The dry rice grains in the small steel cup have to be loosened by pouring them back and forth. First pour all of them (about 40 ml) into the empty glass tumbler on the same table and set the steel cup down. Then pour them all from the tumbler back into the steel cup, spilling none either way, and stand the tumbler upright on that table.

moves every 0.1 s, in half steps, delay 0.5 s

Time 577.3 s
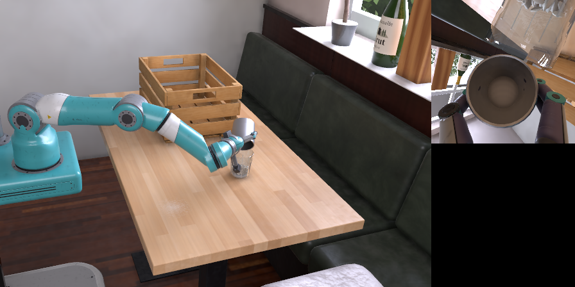C528 R533675592542514589416544533068t500457622i510538623m490540623e450638549

hold
hold
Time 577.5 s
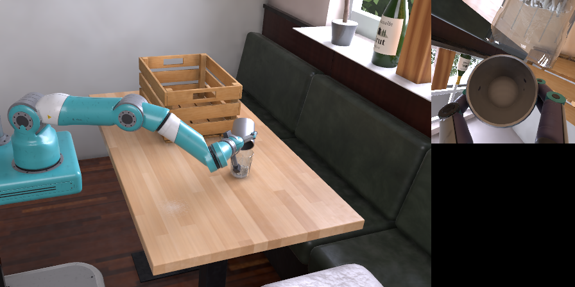C528 R533675592542514589416543533068t500457622i510538623m490540623e450638549

hold
hold
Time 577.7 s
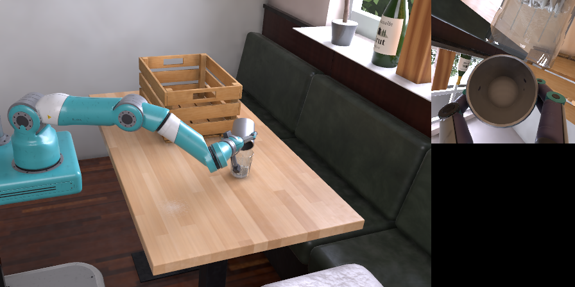C528 R533675592542514589416543533068t500457622i510538623m490540623e450638549

R499494494492498495500
R495488489483496492500
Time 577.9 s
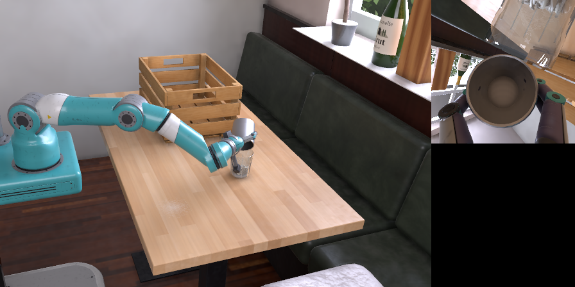C528 R533675592542514589416543533068t500457622i510538623m490540623e450639549

R485480472468492486500
R475476455455488480500
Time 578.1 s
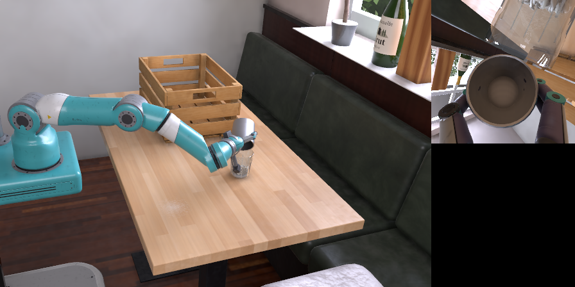C528 R533675592542514589416543533068t500457622i510538623m490540623e450639549

R465476435448484476500
R457480421444484473500
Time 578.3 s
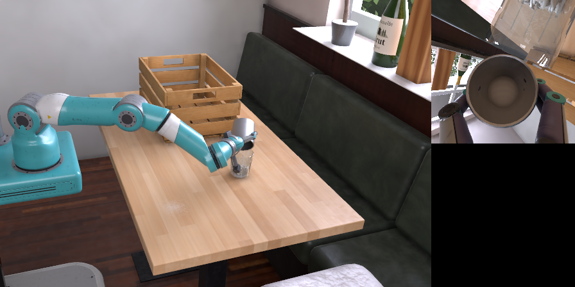C528 R533675592542515589416544532068t500457622i510539623m490540623e450639549

R450484411443484476500
R447488406443484476500
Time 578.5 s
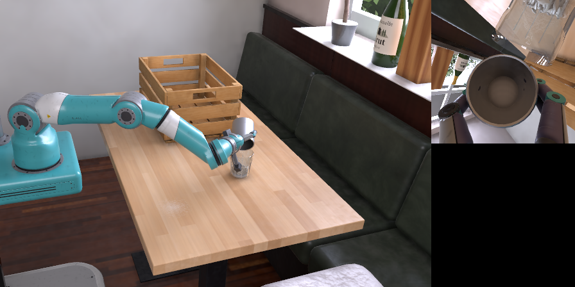C528 R532674590541520589417550527068t500457622i510538623m490540623e450636549

R445494402446484477500
R445498402447484478500
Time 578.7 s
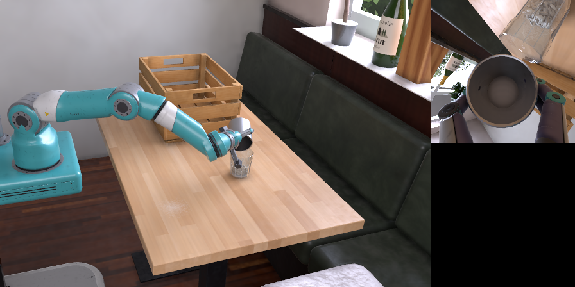C528 R529672584539532586421560513068t500457622i510539623m490540623e448629547

R445500402450486479500
R445502402450486479500
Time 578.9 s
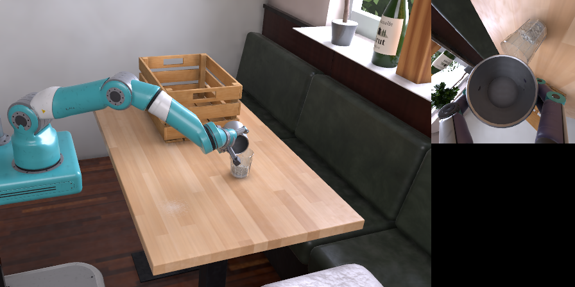C528 R524670575539546580427569496068t500457622i510539623m490540623e445620544

R445504402450486479500
R445508405450486479500
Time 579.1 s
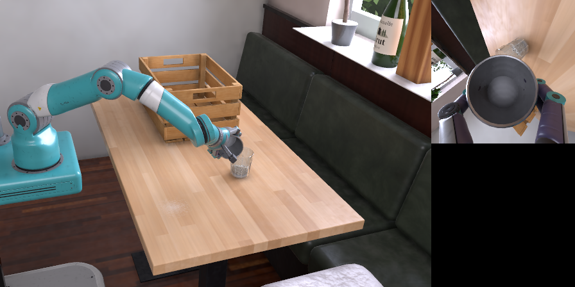C528 R519669565539557572435572478068t500457622i510539623m490540623e440612542

R445512405447486478500
R445516405447486478500
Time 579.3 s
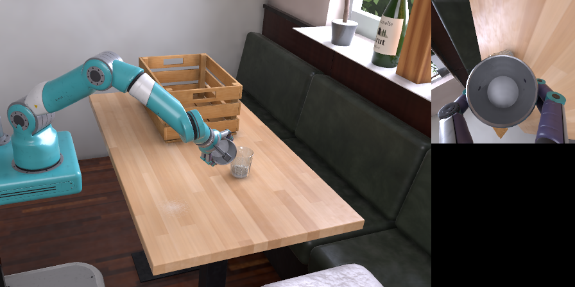C528 R513669554541567562442572461068t500457622i510539623m490540623e435605539

R448520410450486479500
R453522419454488481500
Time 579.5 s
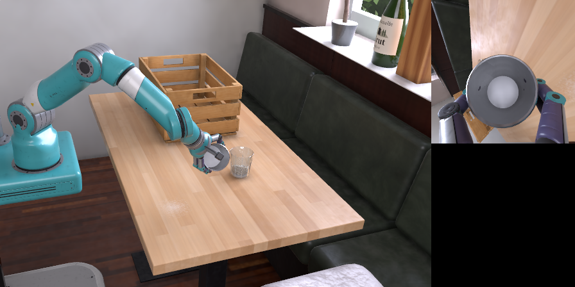C528 R507670544544573552450568446068t500457622i510539623m490540623e430600538

R460524431458490485500
R468522444464492487500
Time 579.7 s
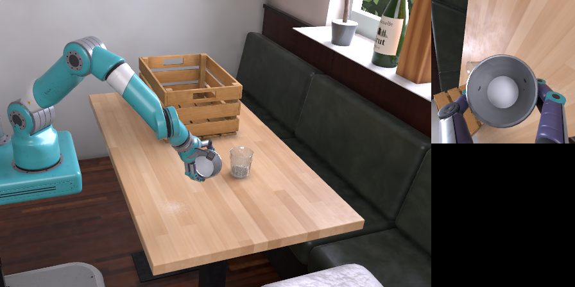C528 R502671533548578541459561432068t500457622i510539623m490540623e425595536

R476522456469492488500
R478520464475494490500
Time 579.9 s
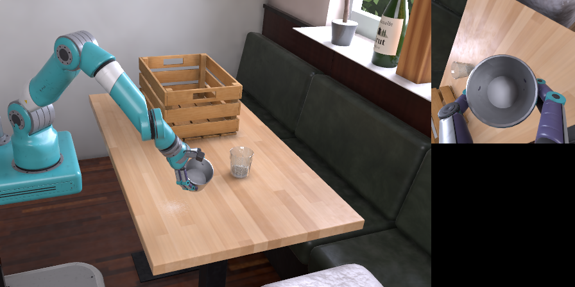C528 R496673523553580528467550420068t500457622i510539623m490540623e420592535

R480520470479494492500
R484520474480496494500
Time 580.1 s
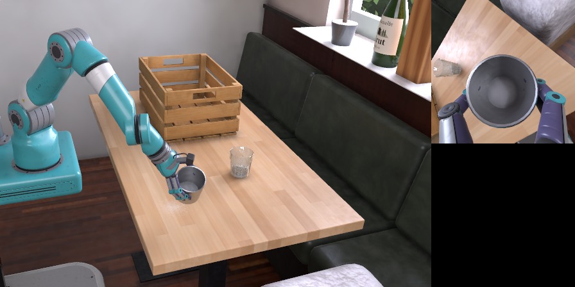C528 R491675515558580518474538411068t500457622i510539623m490540623e416590534

R486520478481496493500
R489520481483496492500
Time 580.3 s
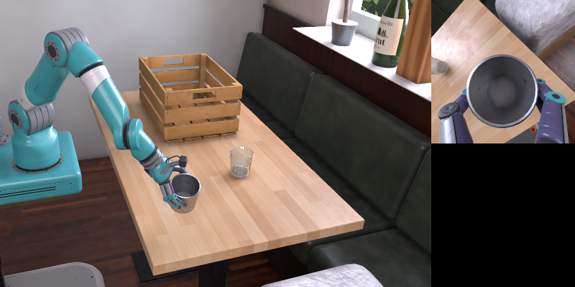C528 R489678509561579510479528406068t500457622i510539623m490540623e414589533

R490522483483494492500
R491526485482494494500
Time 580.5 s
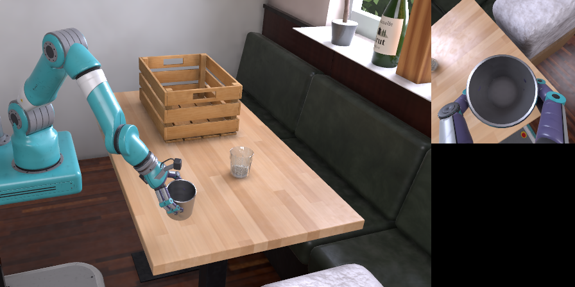C528 R486680505564576504483519403068t500457622i510539623m490540623e414589531

R491534485485496495500
R492542486491498496500
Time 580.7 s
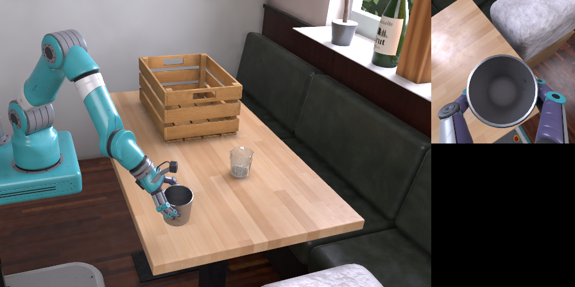C528 R485682503566575500484514402068t500457622i510539623m490540623e414590530

R494544490
R497538495497500499500
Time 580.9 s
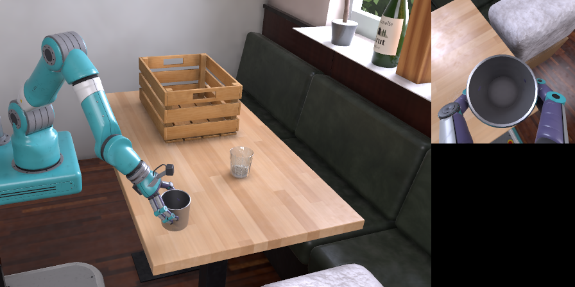C528 R484685500569573496487508401068t500457622i510539623m490540623e414591528

R500526500
R499516503t500522498i500481498m500481498
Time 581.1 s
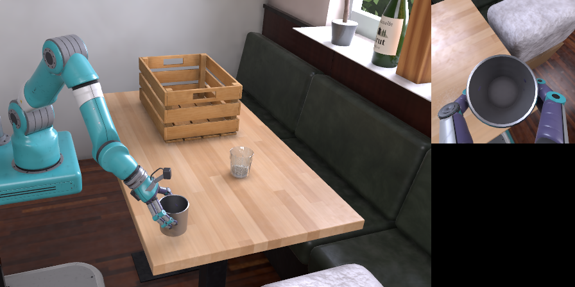C528 R483687499570571494488503401068t500457622i510539623m490540623e415592527

R500506500t500508500i500493500m500493500
R500504500t500499500i500501500m500501500
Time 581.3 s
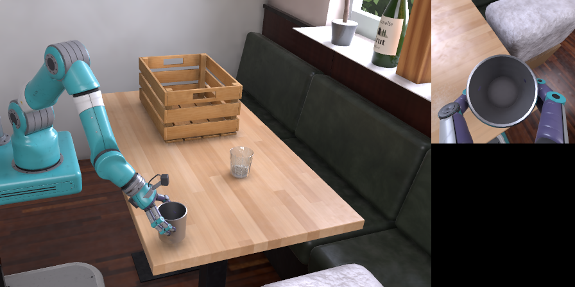C528 R482692498571570492489501401068t500457622i510539623m490540623e416595525

Rt500498500i500502500m500502500
Rt500498500i500503500m500503500
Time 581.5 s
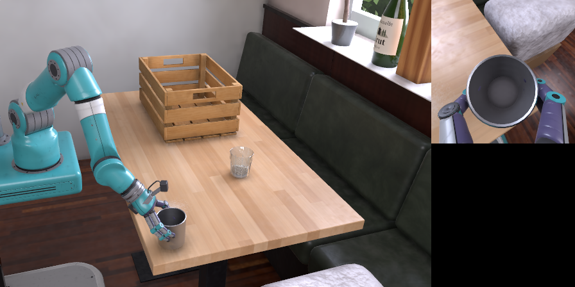C528 R482696497571570492489500401068t500457622i510539623m490540623e418597523

Rt500497500i500504500m500504500
Rt500490500i500512500m500512500
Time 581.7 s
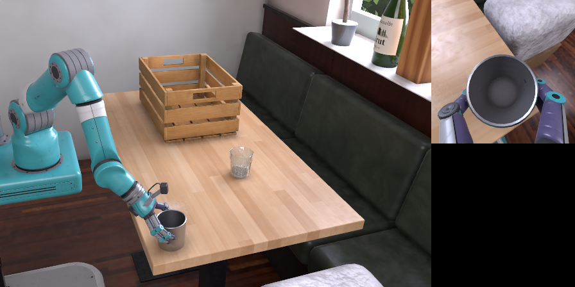C528 R482697497571570492489500401068t500457622i510539623m490540623e419599522

Rt500483500i500519500m500519500
Ri500518500m500514501
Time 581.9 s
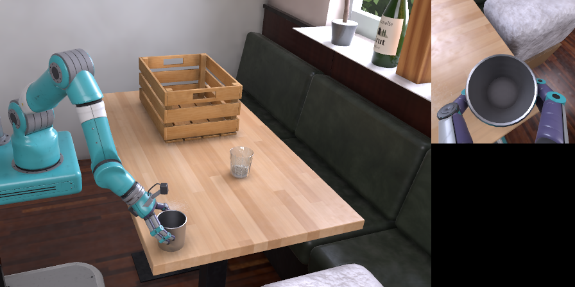C528 R482697497571570492489500401071t500455621i510540623m490541623e419599522

Rt500491500m500511499
Rm500504500
Ri500501500
